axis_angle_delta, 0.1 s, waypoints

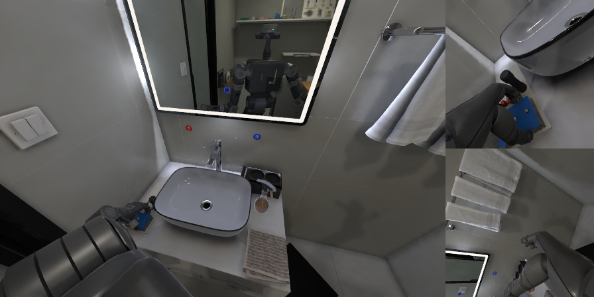R 385 -363 1126, 41 91 9, 85 -35 -39, 96, tips 15 -12 123, 21 106 124, 4 106 125, -13 107 122, -28 104 102. L 143 589 738, 0 4 -100, -92 -38 -1, 63, tips 15 -5 124, 24 -83 125, 7 -83 125, -10 -43 56, -22 -42 51. Base. Head 35 36. Camera 67 51 1439, 65 47 -60, 58 -82 -1

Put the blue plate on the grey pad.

right position: 0.0 0.0 0.0; rotation: -0.74 0.62 -0.28 0.2
left position: 0.0 0.0 -0.7; gripper: 4.8; thumb: 0.1 -2.2 -0.2; index: -0.1 1.1 -0.1; middle: 0.0 1.0 -0.2; ring: 0.0 0.0 0.0; little: 0.1 0.1 0.1
base: 0.0 0.0 0.0
head: -0.1 0.0
